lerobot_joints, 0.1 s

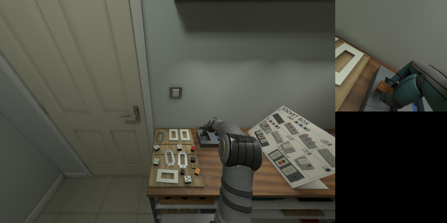R joints 13 31 -2 92 15 22 -7, 599 -100 89, 2 13 -99, 96 -28 -2, 7, tips 13 25 104, 13 52 105, 6 37 54. Torso joints 536. Base. Camera 28 158 677, 82 0 -57, 0 -100 0
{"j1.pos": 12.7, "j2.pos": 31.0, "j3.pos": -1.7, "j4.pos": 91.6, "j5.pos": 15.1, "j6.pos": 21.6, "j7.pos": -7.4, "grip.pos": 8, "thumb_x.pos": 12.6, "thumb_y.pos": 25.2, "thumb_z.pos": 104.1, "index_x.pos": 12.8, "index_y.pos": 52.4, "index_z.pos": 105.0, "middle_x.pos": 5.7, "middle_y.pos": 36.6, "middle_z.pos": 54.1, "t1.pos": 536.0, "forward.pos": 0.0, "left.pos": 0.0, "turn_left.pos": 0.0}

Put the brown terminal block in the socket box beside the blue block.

{"j1.pos": 30.1, "j2.pos": 41.2, "j3.pos": 13.5, "j4.pos": 80.7, "j5.pos": 21.7, "j6.pos": 27.7, "j7.pos": -33.9, "grip.pos": 0, "thumb_x.pos": 13.8, "thumb_y.pos": 40.3, "thumb_z.pos": 99.3, "index_x.pos": 14.9, "index_y.pos": 38.0, "index_z.pos": 100.1, "middle_x.pos": 5.7, "middle_y.pos": 37.6, "middle_z.pos": 53.3, "t1.pos": 536.4, "forward.pos": 0.0, "left.pos": 0.2, "turn_left.pos": 0.0}
